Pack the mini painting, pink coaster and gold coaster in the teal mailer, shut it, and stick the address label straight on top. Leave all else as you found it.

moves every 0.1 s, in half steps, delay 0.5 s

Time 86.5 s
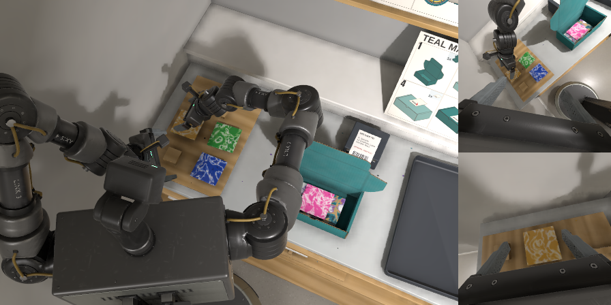C565 R442868460442578524539500592105e533790417 L444802390538582542522536409110e390688361

R501502498
hold
hold
hold
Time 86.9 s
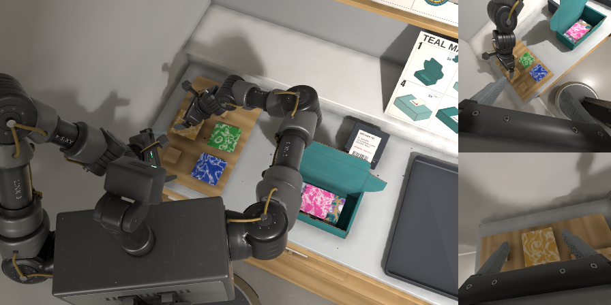C565 R442868460442578525539500592105e533790417 L444802390538582542522536409110e390688361

R500526500500500500505
R500554503
R502570501
R500564503
R500556500
R498544499
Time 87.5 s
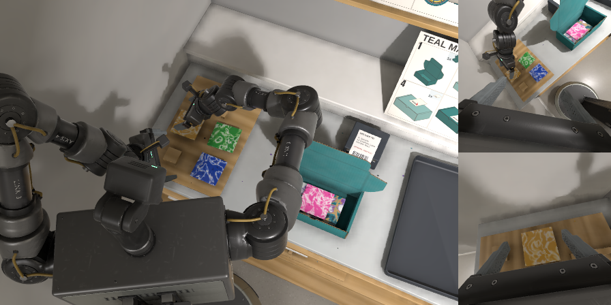C565 R442868460442578525539500592105e533790417 L444802390538582542522536409110e390688361

R501524498
R498508499
hold
hold
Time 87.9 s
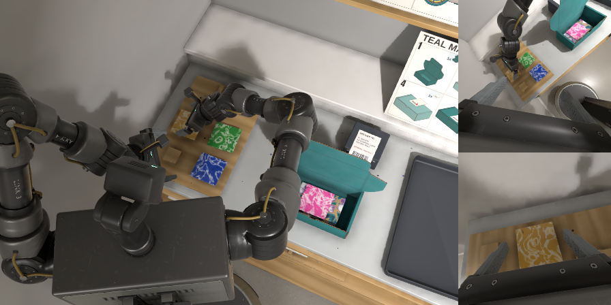C565 R442882461442578524539500592110e529799415 L444802390538583542522536409110e390688361

R500500500
R500500500500500500478
hold
hold
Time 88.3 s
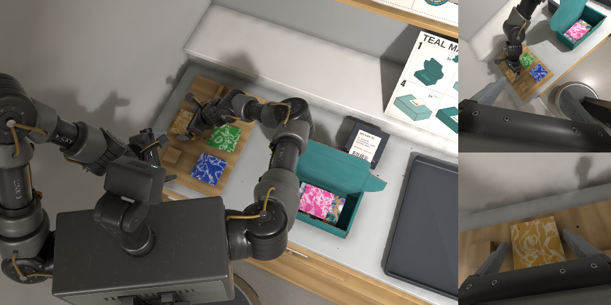C565 R442886461442578525539500592110e529801415 L444802390538582542522536409110e390688361

hold
R500496500
R500478500
R500456497500500500492
R497432487
R496422471
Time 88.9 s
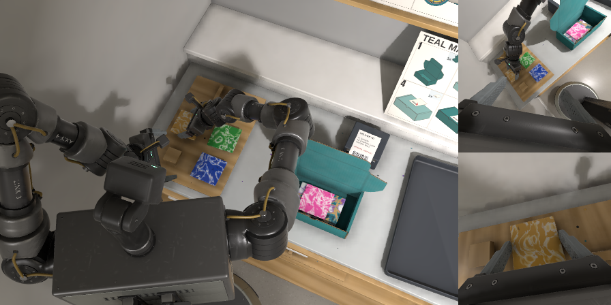C565 R442886461442578525539500592094e529801415 L444802390538582542522536409110e390688361

R489432447e529458503
R486452429e524472499
R488474430e518488497
R491484448e510496498
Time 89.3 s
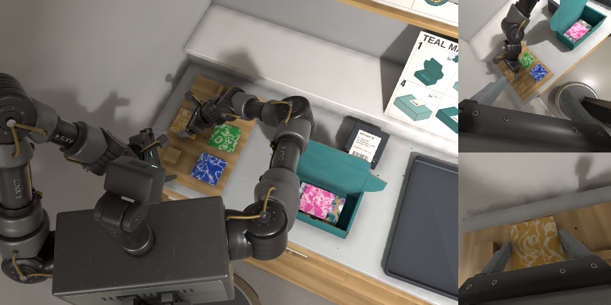C565 R442882461442578525539500592094e530799415 L444802390538583542522536409110e390688361

R495496472e503498500
hold
hold
hold
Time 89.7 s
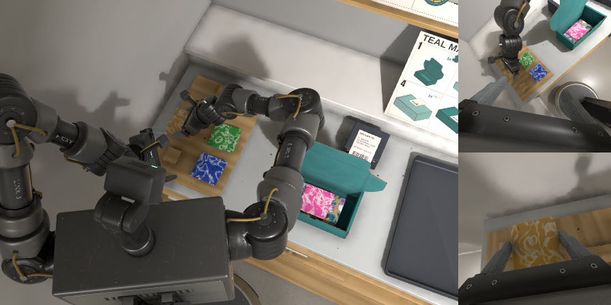C565 R440869451443578525539500592094e535791416 L444802390538582542522536409110e390688361

hold
B497500500
B486500500
B472500500
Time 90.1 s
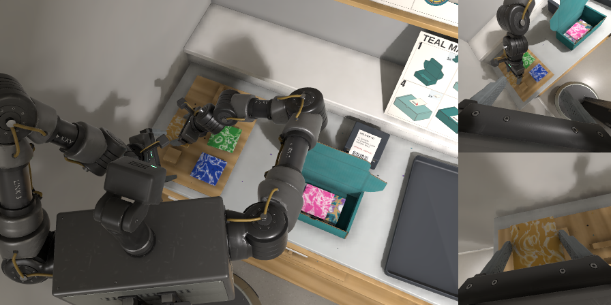C565 R439867444442578525539500592094e537791415 L444802390538582542522536409110e390688361

R501494490502500501500 B458500499
B447500499
R502492488 B441500499
R501496496 B440500499
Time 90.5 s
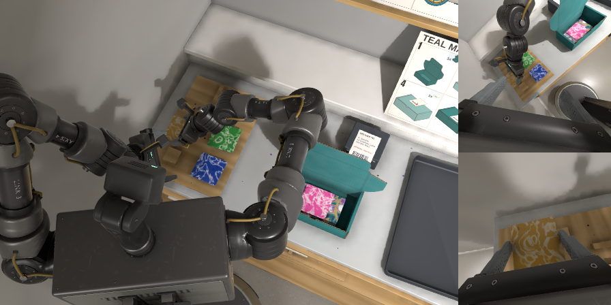C565 R439868443442578524539500592094e537791413 L444802389538583542522536409110e390688359

B442500499
B449500499
B459500499
B472500500
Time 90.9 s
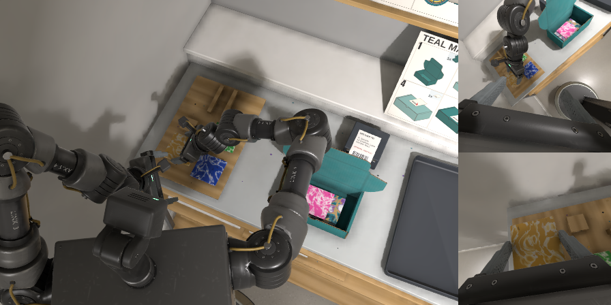C565 R441867424442578525539500592094e539791399 L446802371538583542522536409110e391688345

B487500500
B498500495
B503500486
B504500475
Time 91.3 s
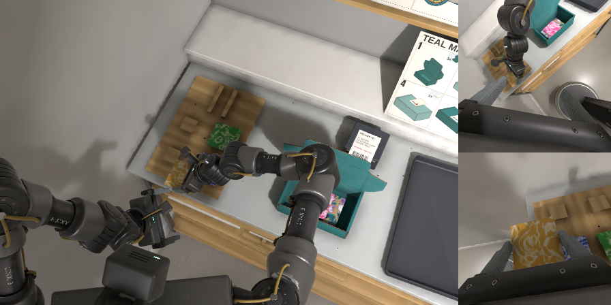C565 R444867401442578525540500592094e541791374 L449802347538582542522536409110e394688320

B505500464
R505496494 B506500454
L505498494 B507500445
R503500500 B508500437
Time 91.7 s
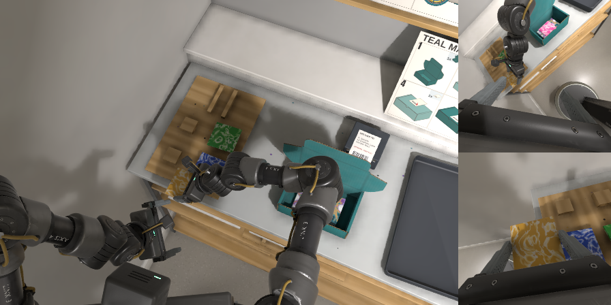C565 R446867396442578526541500591094e543791366 L450802342538582542521536409110e395688313

B509499431
B510499426
R501498498 B511499422
R503498497 B510499420
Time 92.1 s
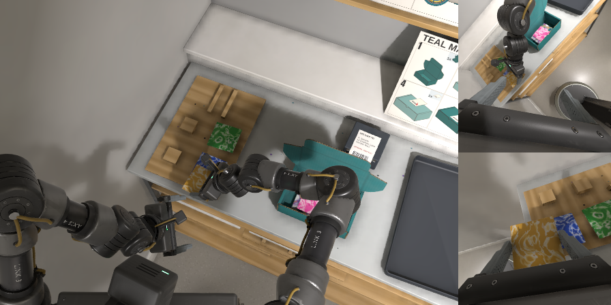C565 R462867397446578532551500586094e553791359 L460802343543582537510536407110e401688321

B510499419
B510499420
B510499423
B510499426
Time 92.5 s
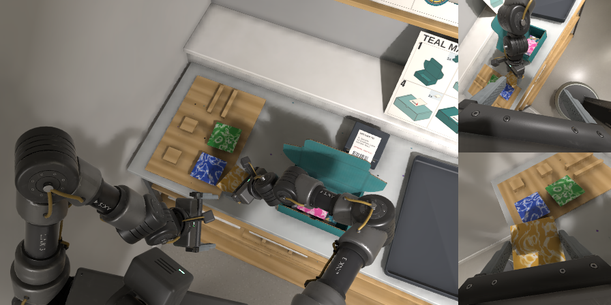C565 R491868396453578542567500574094e571791339 L478802344550583527491536407110e415688332

B509499433
B508499439
B507500448
R497498500 B505500458
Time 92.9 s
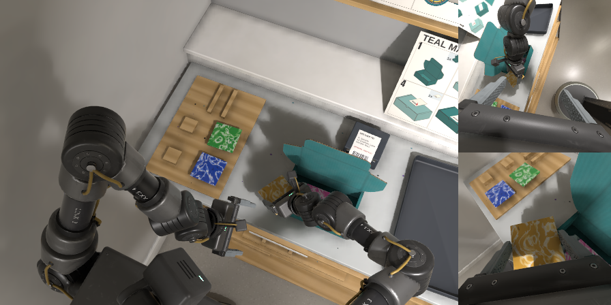C565 R527867384466578553585500553094e591791304 L500802337555583513466536413110e439688344

R496498502 B504500466
B503500476
B502500488
R497500503 L497500503
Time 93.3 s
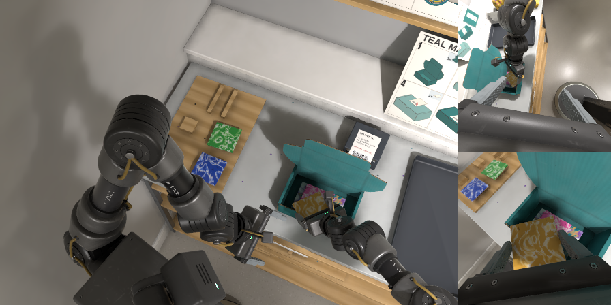C565 R549867371477578559593500537094e597791281 L515802330556583503451536421110e455688348

hold
hold
hold
hold
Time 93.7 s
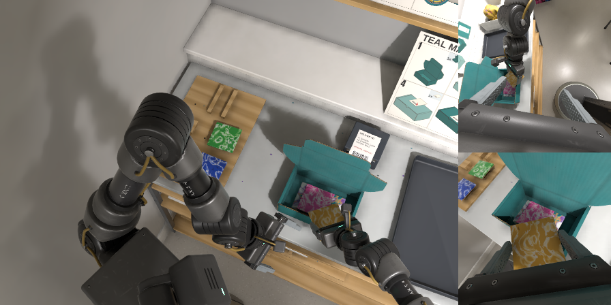C565 R557867365481578560595500530094e598791272 L520802326556583499445536424110e462688348

R500500500500498500500
R497500510500490500500
R493500520500480500500
R490502531500470500500
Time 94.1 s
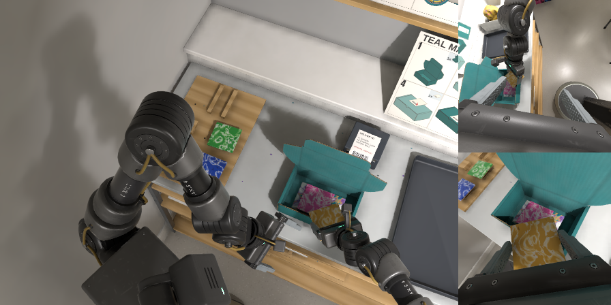C565 R557867365481578560595500530094e598791272 L519802326557582498445536424110e462688349

R489504535500466500500
R486504538500462500500
R488502537500462500500
R488500537500462500500
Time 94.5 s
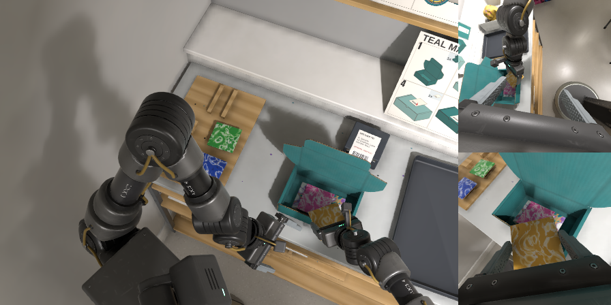C565 R556867366478578559594500534094e598791273 L519802326556583499445536424110e462688349

R488502537500462500500
R486502538500460500500
R489502538500462500500
R491502536501464498500
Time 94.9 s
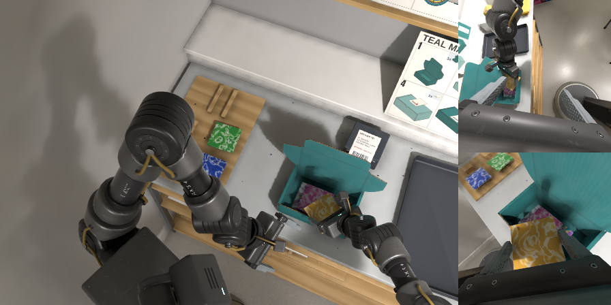C565 R554868374462578551581500559094e593789284 L519802326556583499445536424110e462688349

R489504532501466498500
R491502526500472500500
R495500519500480500500
R497498510500488500500
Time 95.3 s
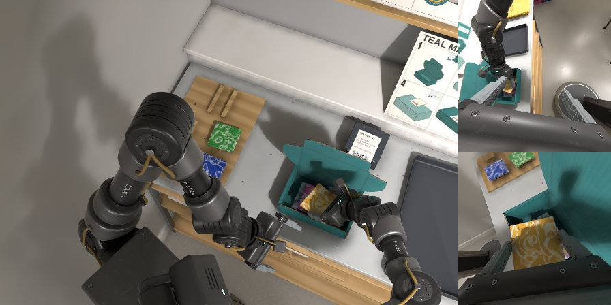C565 R551869382450577538561500579094e585787297 L519802326556583499445536424110e462688349

hold
hold
R501500498
hold
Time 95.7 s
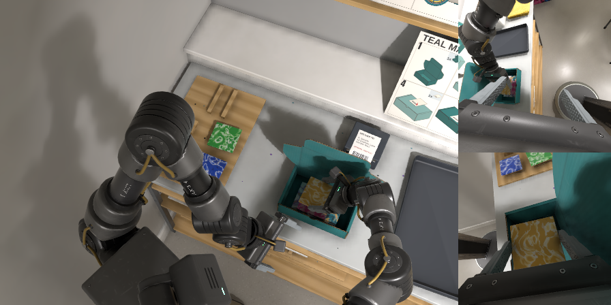C565 R550869388443577528544500590094e573786309 L519802326557582499445536424110e462688349

R500512500
R500534500
R500552500
R501558498
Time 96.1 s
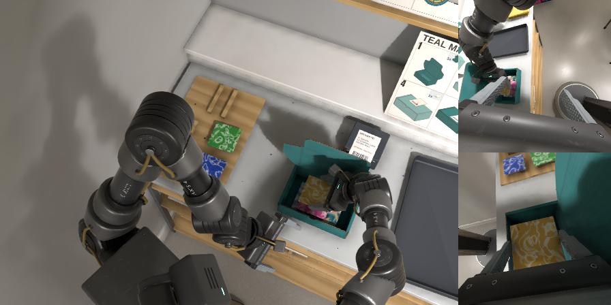C565 R550869388443577526542500591094e571786311 L519802326557582499445536424110e462688349

R500554500
R500548500
R499534502
hold
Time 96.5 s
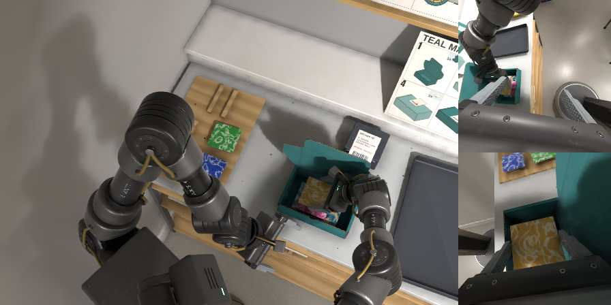C565 R550874388442577526542500591094e570788311 L519802326557582499445536424110e462688349

R500502500
hold
hold
hold
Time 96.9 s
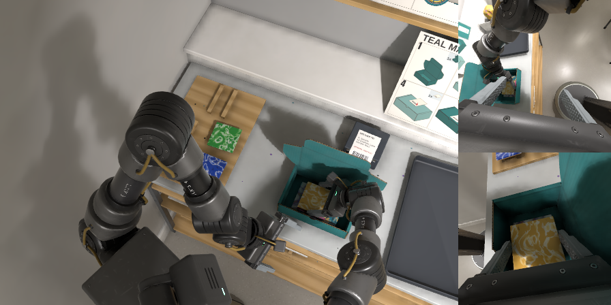C565 R550885388442577526542500591094e562799314 L519802326556583499445536424110e462688349

hold
R500500500500500500511 L495512527497498503460e507520558
L492526556496496505460e507538604
L491538586494494508460e498552631
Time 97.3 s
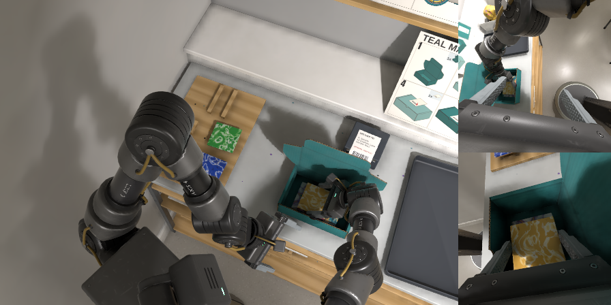C565 R550885388443577526542500591094e562800314 L519802326557582499445536424110e462688349

L491544602494494508460e482558631
L488546605492494509460
R498496499 L485548602492494509471e452584642
R500472497 L485546602492494509500e438606649
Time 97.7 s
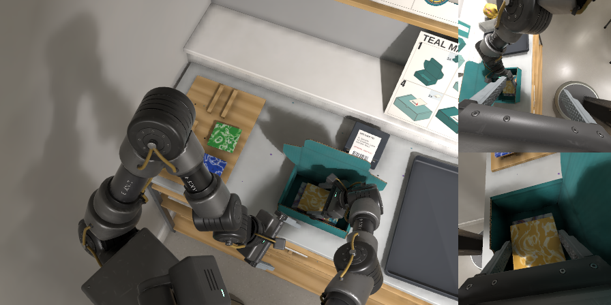C565 R550885387443577527542500591101e562800314 L519804331555583498446534423102e463691359

R500452497500502500500 L486548605492492509500e429616636
R501434496502508501500 L487548609492492509500e427602603
R502432488503516503500 L487548606492492509500e429594579
R507434480506526505500 L488546602494494511500e436584561
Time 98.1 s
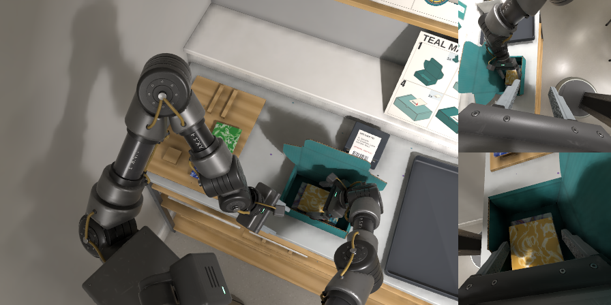C565 R550885388443577526542500591105e562800314 L517812349551586496447528420051e459701380

R506448474508530506500 L489546600495494509500e441582549
R508456475509532508500 L490546603494492508500e449568536
R505460478509532508500 L488546605492492509500
R505464481508532506500 L494542607492492509500
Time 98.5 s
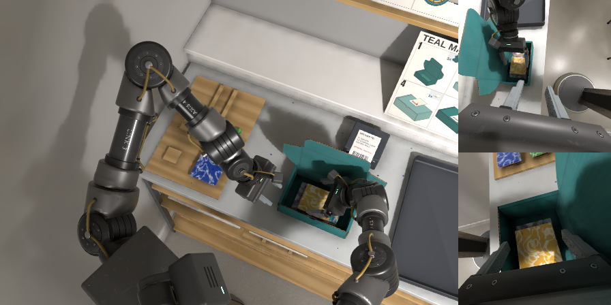C565 R550876388444577529546500589105e569792311 L514822371545589493449519416044e445722406

R505468481508530506500 L504538608494494511500e497540513
R504476483506524505500 L522526602494494511500e522540508
R504482485505516504500 L537516593494492508500e541528500
R502490494502508504500 L540508574495494506500
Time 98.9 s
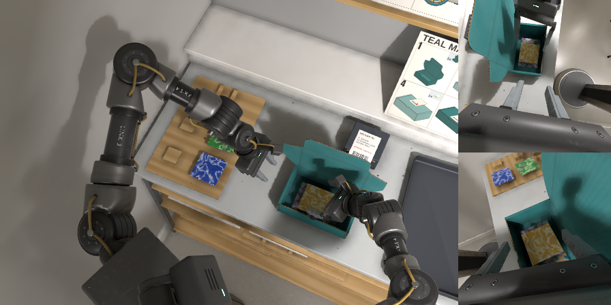C565 R551864382450572547566497575105e589788291 L511833395539592490453510413044e431741418

L533502554496496505500
L519500527
R498498499 L506498508
hold
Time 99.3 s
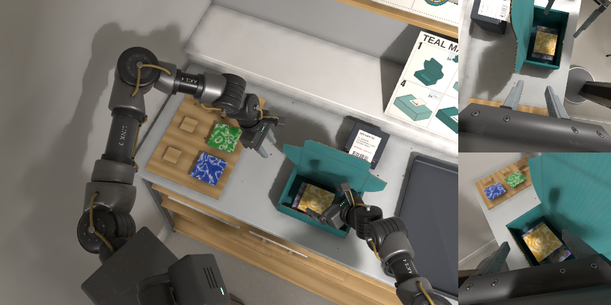C565 R552859379457569559578496562105e595790280 L515839416533593486456502410044e435749420

L498498499
hold
R498486506502506501460 L507510498
R493460518503514503460 L516528493
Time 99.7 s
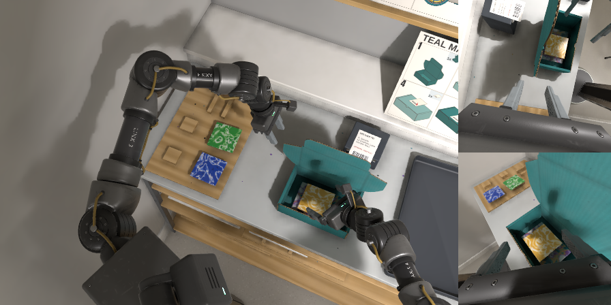C565 R552858379457568559579497561105e595790280 L520840423531594485458499409044e441749419

R487428528506524502460 L526546488
R483406536507532504460 L528556485
R481394539509536508460 L524558486
R478392542509536508460 L522556489
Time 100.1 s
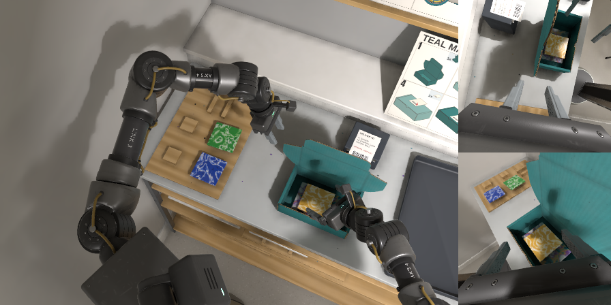C565 R552858379457568559579497561105e595790280 L519839423531594485458500409044e441749419

R482398547508534506460 L516550493
R487408557509532505471 L514544493
R498432566507526504500 L508530496
R505462575505516504500 L504514498
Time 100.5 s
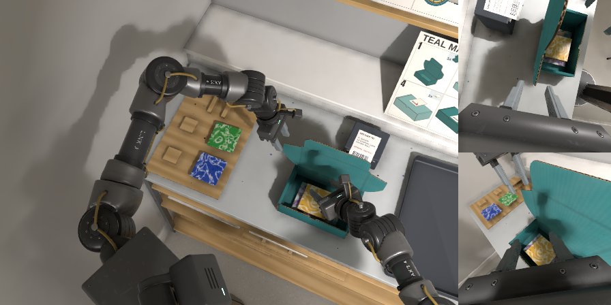C565 R549840386469563571590497543043e596785280 L525850420531594485458500409044e448757418

R513488578502508501500
R519506578
R519514568
R518520557 L500500500
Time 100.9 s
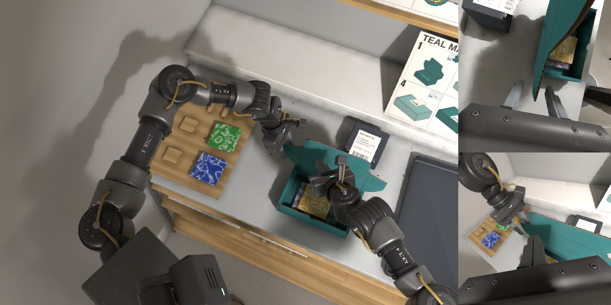C565 R547823395481558579597499523000e594779286 L528859419531594485458500409044e451762418

R513516537
R507508516
hold
hold
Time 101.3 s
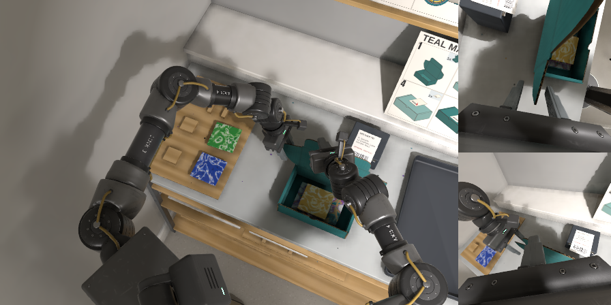C565 R549821411485558580598500518000e587777297 L528860419531594485458500409044e452764417

hold
hold
R500502500
L500500500500500500460
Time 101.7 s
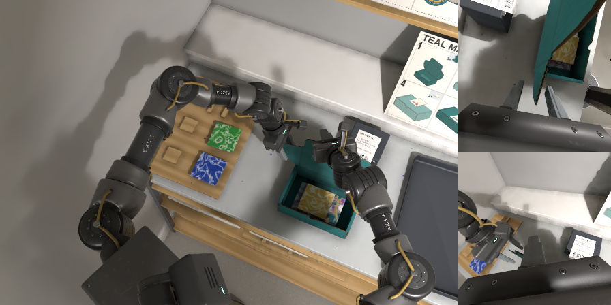C565 R551824418485558580598500518000e582778302 L528860419531594485458500409044e452764417

L501500498502500501460
L501498498502500501460
L500498500500500500466
hold
hold
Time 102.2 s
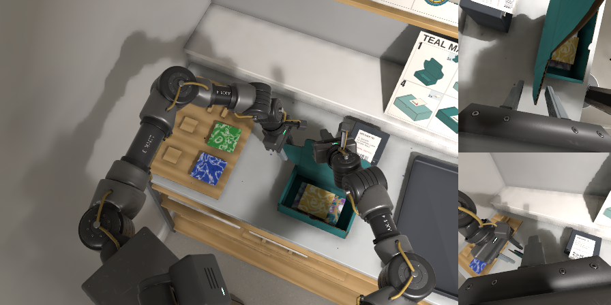C565 R552824417485558580598500518000e582778302 L528860419531594485458500409044e452764417

hold
R498508499
R497518495
R491518482
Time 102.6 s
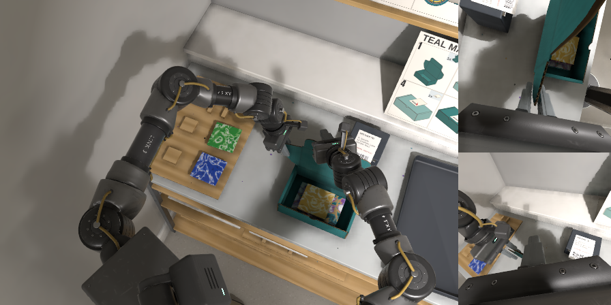C565 R552824417485557580598500518000e582778302 L528860419531594486458500409005e452763417

R486508470
R480504458
R477508450
R475518448
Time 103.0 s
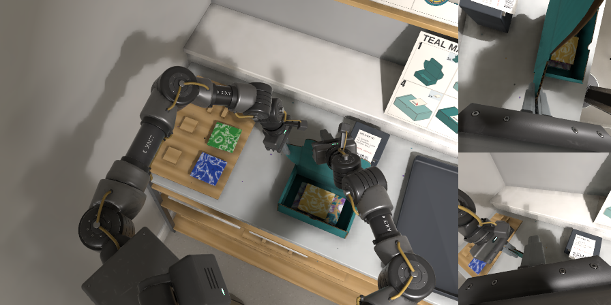C565 R551825417485558580598500518000e582778302 L528860419531594485458500409002e452763417

R479528454e517518473
R485540462499500502500e512520479
R490544471
R495548481
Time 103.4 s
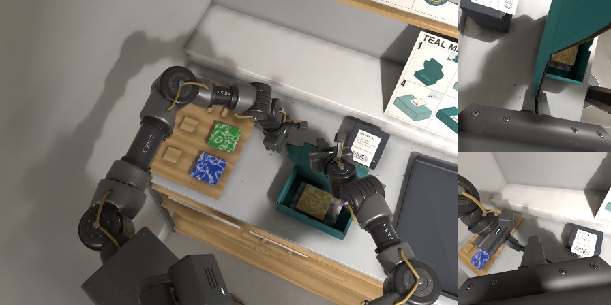C565 R548827409486557581598499518000e586781297 L528860419531594486457501410002e452763417

R500550487
R505546497
R504540501
R502528504
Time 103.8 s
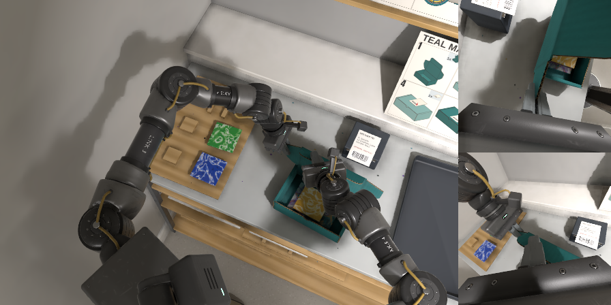C565 R544832402485557581598500518000e588784294 L528860419532594486457501410002e452763417

hold
R498494499498500499500
R497468497
R500440503
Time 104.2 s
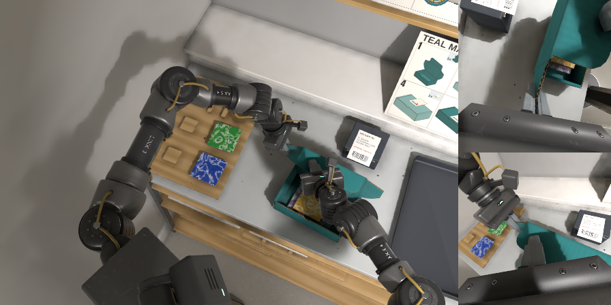C565 R544840400485557581598501518000e588790292 L528860419531594486458501409002e452764417

R508424506498498499500
R528432495494488495500
R549456478489480488500
R564480467487474484500
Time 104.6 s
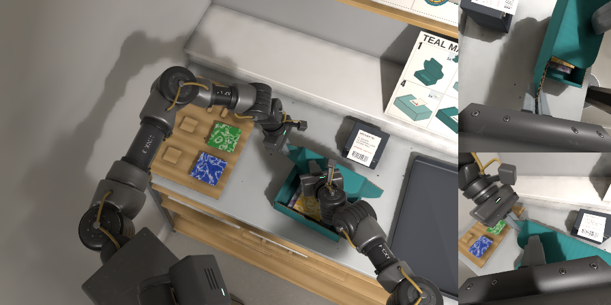C565 R544840400486557581598500518000e588791292 L528860419531594486458501409002e452763417

R569494461486470483500
R569500458486468483500 L500500497501500498500
R567500460486470483500 L499500494505500497500
R567502460486470483500 L498500493508500496500
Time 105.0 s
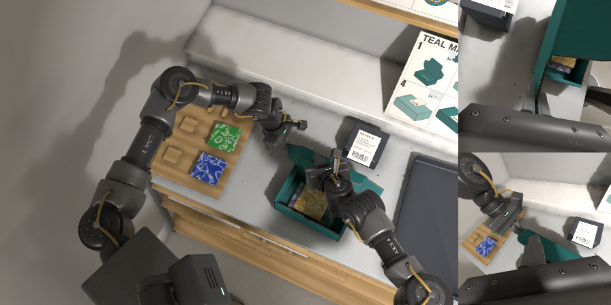C565 R549827399482561578597497525000e591778290 L528860419531594486458500409002e452763417

R569502461486470483500 L496502492511500496500
R569504464486470483500 L496502492512500495500
R567510467486470483500 L496502492514500496500
R567518473486470483500 L496502492511500496500
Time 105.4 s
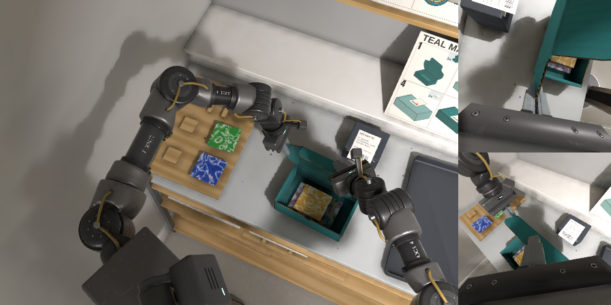C565 R561826392476569568590489543000e594772286 L528860419531594487458501409002e452763417

R568524478486470483500 L497502495510500498500
R567528483486470483500 L498500496507500498500
R566534487487470481500 L500500500
R563538493487472481500
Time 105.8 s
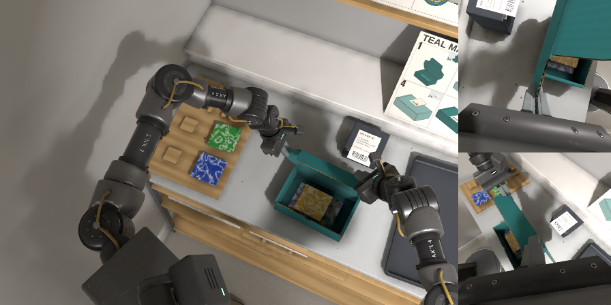C565 R576827383471579554575484564000e595762284 L527860417536593495458511410002e449763418

R559540497487474484500
R547532500490480487500
R533524501493486489500
R518514500495492493500
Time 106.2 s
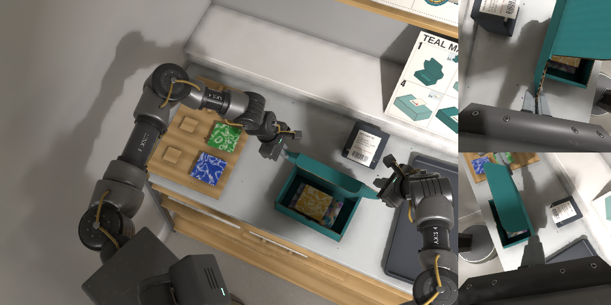C565 R590833380471587540557483580000e589759292 L527860416538593498458515410002e447763419

R507506498
hold
hold
hold
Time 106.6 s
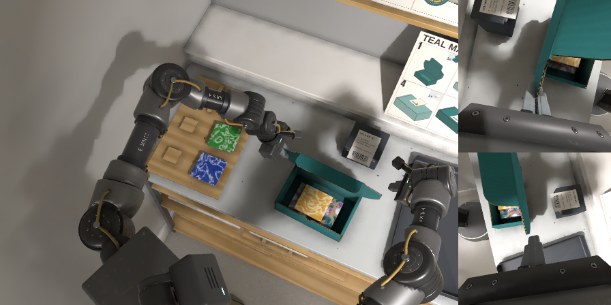C565 R599839379474592530544484588000e581761303 L527860416538593498458515410002e447763419

R500500500500500500540
hold
hold
hold
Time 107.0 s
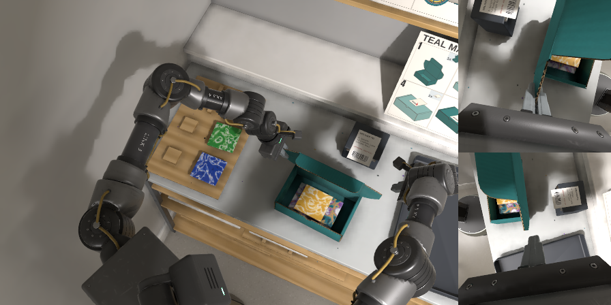C565 R601840379475593528541485590000e578763307 L527860416538593498458515410002e447763419

hold
hold
R491510498500504500500
R475526492500508500500
R466540490500510500500
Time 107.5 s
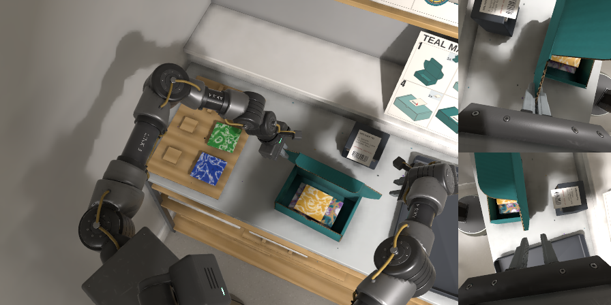C565 R601840379475593528541485590032e578763307 L527860416538593498458515410002e447763419

R464550493500510500500
R469556503500508500500
R475558511
R483552517
